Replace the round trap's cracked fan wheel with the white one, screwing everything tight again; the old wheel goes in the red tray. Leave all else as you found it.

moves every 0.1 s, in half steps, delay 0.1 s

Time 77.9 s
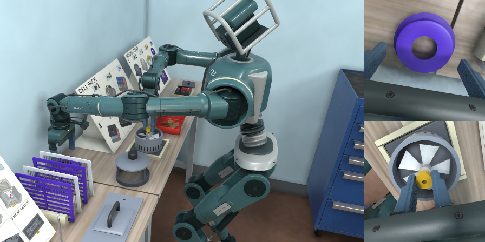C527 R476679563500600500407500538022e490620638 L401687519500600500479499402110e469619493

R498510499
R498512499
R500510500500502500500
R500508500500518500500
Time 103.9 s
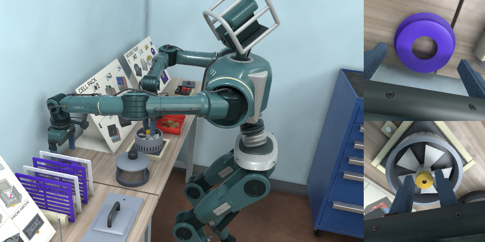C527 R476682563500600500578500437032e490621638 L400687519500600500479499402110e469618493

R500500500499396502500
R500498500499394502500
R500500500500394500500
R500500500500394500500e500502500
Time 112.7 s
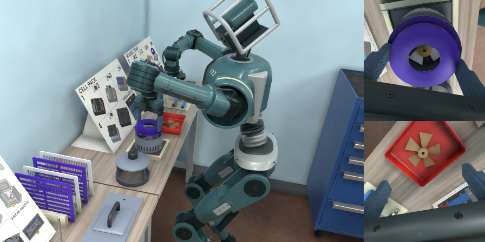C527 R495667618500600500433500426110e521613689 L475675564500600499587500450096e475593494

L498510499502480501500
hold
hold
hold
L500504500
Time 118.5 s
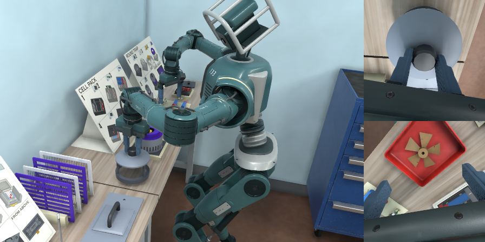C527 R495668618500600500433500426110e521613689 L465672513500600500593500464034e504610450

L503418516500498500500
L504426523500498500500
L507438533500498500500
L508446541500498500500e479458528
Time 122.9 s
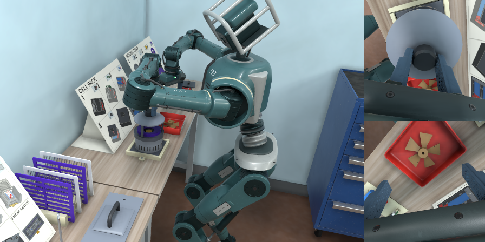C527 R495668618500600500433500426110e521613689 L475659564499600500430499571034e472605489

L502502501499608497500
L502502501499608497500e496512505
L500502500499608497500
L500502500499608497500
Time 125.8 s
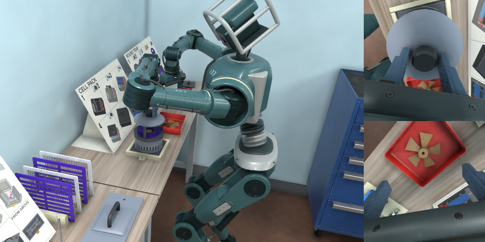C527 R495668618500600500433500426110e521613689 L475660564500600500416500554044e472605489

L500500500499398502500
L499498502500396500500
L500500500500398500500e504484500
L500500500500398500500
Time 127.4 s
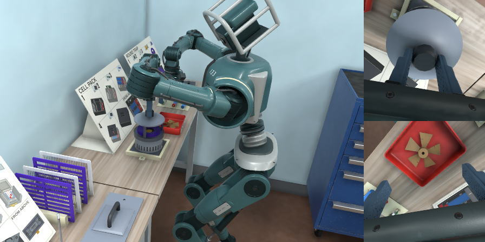C527 R495668618500600500433500426110e521614689 L475660564500600500504500400035e475596490

L500500500500508500500
L500500500500544500500e498502499
L500500500500582500500
L500500500500602500500
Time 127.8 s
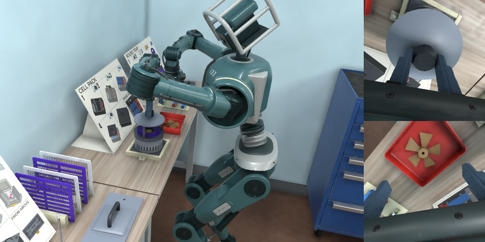C527 R495667618500600500433500426110e521613689 L475660564500600500490500400035e475596490

L500500500501604498500e496514499
L500500500501606498500
L500500500501604498500
L500500500501604498500
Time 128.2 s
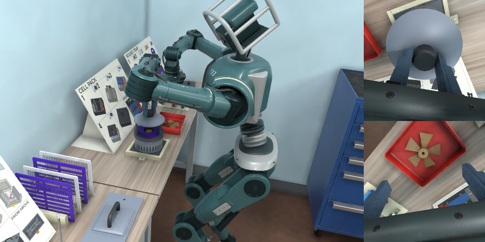C527 R495668618500600500433500426110e521614689 L475660564499600499424499435035e474600489

L500500500501606498500e496514499
L500500500501606498500
L500500500501604498500
L500500500501604498500e497514497
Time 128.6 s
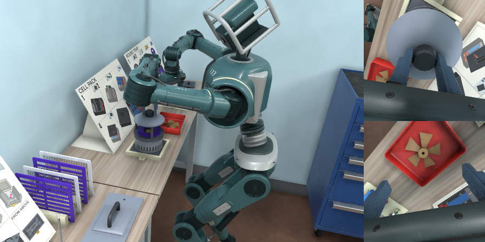C527 R495667618500600500433500426110e521613689 L475660564499600500400499507035e473603489

L500500500501604498500
L500502500501604498500
L500502500501604498500e498512499
L500502500501606498500
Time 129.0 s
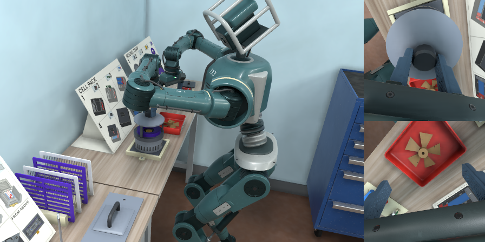C527 R495668618500600500433500426110e521613689 L475660564499600500433499574035e472607489

L500502500499606497500
L500502500499606497500e496512505
L500502500498604499500
L500502500500596500500
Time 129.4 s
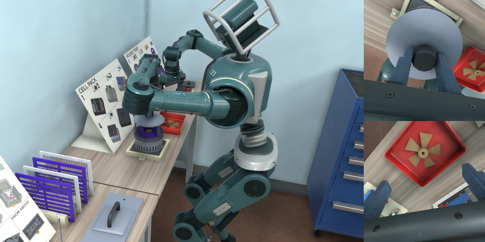C527 R495667618500600500433500426110e521613689 L475660564500600500505500600035e472609489

L498502499500588500500
L498500499498578499500e498504499
L498500499498568499500
L499500502500564500500
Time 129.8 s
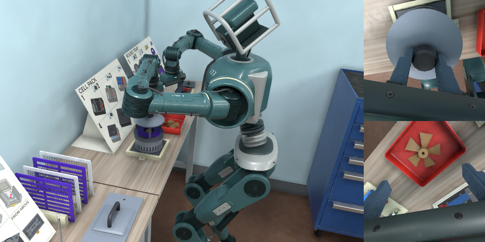C527 R495667618500600500433500426110e521613689 L475660564500600500564500576035e471612489

L499500502500560500500
L500500500500554500500
L500500500500548500500
L501502498500530500500
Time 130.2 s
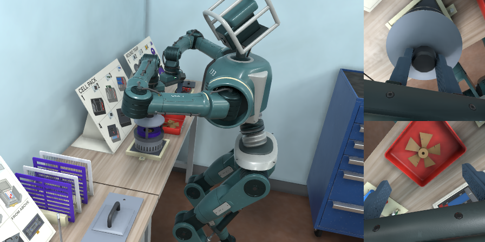C527 R495668618500600500433500426110e521613689 L475660564500600500590500544035e471613490

hold
L500500500500504500500
hold
L498500499500502500510
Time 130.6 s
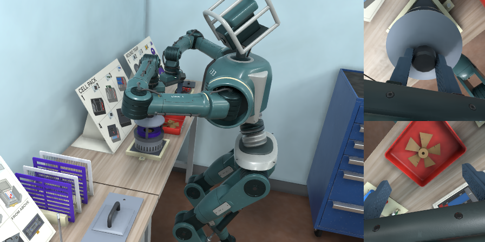C527 R495668618500600500433500426110e521613689 L475660564500600500594500533035e471614490

hold
hold
hold
L502500501500496500500
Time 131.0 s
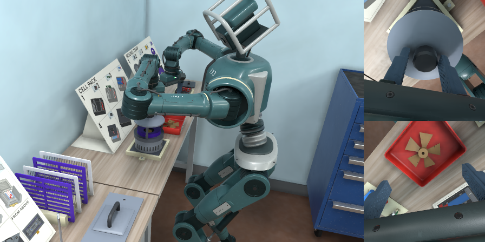C527 R495668618500600500433500426110e521613689 L475660564500600500595500532045e471614490

L500500500500472500500e502490501
L500500500500446500500
L500500500500432500500
L500500500500434500500
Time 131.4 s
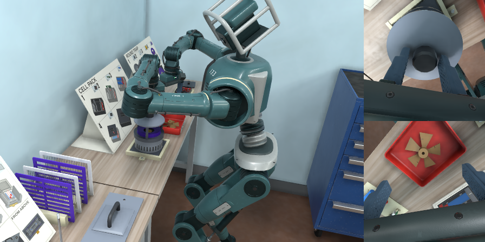C527 R495668618500600500433500426110e521614689 L475660564500600500583500556045e471612489

L500500500500458500500
hold
hold
L500500500500500500460
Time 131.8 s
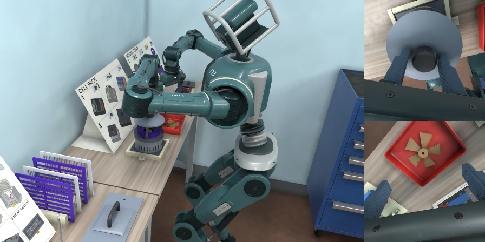C527 R495668618500600500433500426110e521614689 L475660564500600500566500575045e471612489

L500500500500500500460
L500500500500500500460
L500500500500500500464
hold
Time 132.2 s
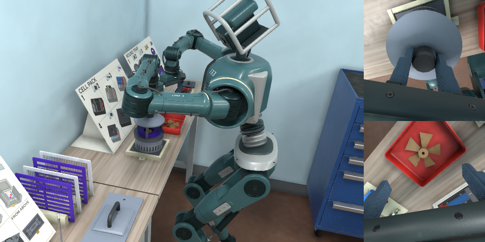C527 R495668618500600500433500426110e521614689 L475660564500600500566500575035e471612489

L501500498500502500500
L501500498500506500500
L500500500500516500500
L500500500500528500500
L500500500500532500500e500496500
L501500498500528500500
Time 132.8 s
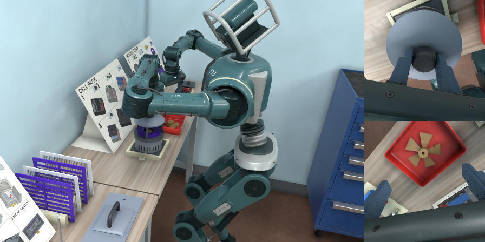C527 R495668618500600500433500426110e521614689 L475660564500600500574500567035e471612489

hold
L500500500500508500500
L498500499500504500500
hold
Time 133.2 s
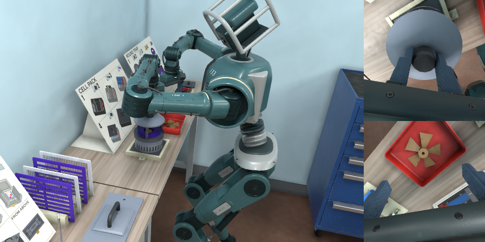C527 R495668618500600500433500426110e521613689 L475660564500600500580500560035e471612489

hold
L500500500500504500500
L500500500500508500500
L500500500500518500500
L500500500500526500500
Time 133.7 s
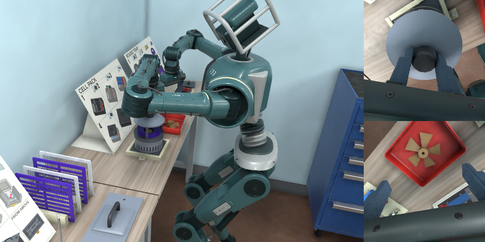C527 R495668618500600500433500426110e521613689 L475660564500600500581500558035e471612489

L498500499500530500500
L498500499500528500500
hold
L501500498500508500500
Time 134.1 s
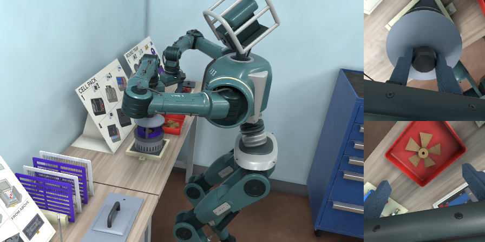C527 R495668618500600500433500426110e521613689 L475660564500600500590500544035e471613490

hold
hold
L499500497500504500521
hold
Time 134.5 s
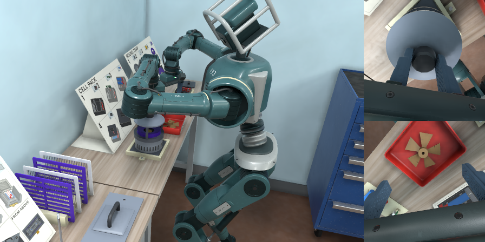C527 R495668618500600500433500426110e521613689 L475660564500600500590500543035e471613490

hold
hold
hold
hold
L500490500
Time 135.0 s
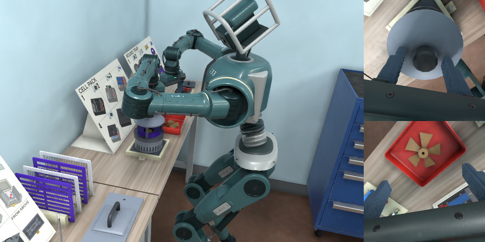C527 R495668618500600500433500426110e521613689 L475660564500600500591500541056e471613489

L500472500
L504450500
L512432496
L528432489500500500540e510460495
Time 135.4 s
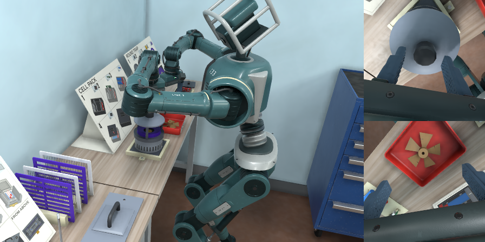C527 R495668618500600500433500426110e521613689 L475655564500600500591500541056e471610490

L546448479500500500540e514464486
L564466471500500500540e516472480
L580484464500500500540
L579496466498500499534
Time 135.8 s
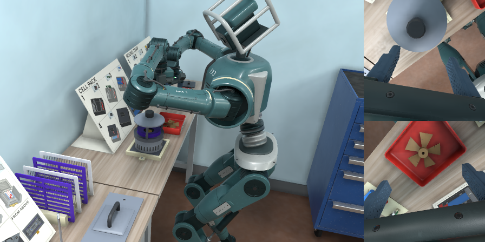C527 R495667618500600500433500426110e521613689 L485643560500600500591500541076e474603487

L564500473
L538502484
L515502493
hold
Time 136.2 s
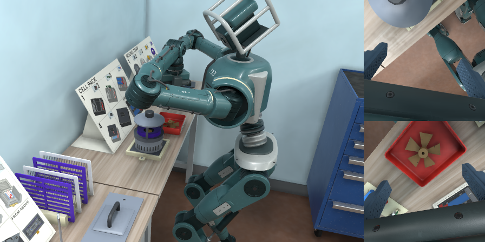C527 R495668618500600500433500426110e521613689 L498642554500600500591501541110e476601484

L500500500
hold
hold
hold
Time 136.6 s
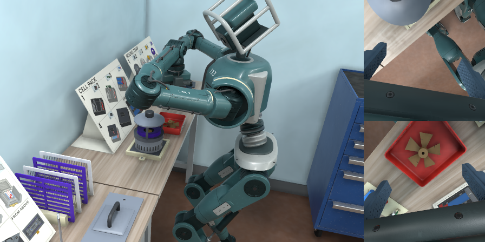C527 R495668618500600500433500426110e521613689 L498642554500600499591500541110e476601484

hold
hold
hold
hold
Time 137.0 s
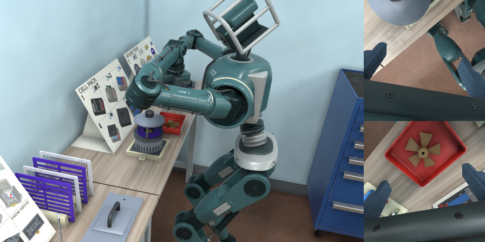C527 R495668618500600500433500426110e521613689 L498643554500600499591500541110e476601484

done
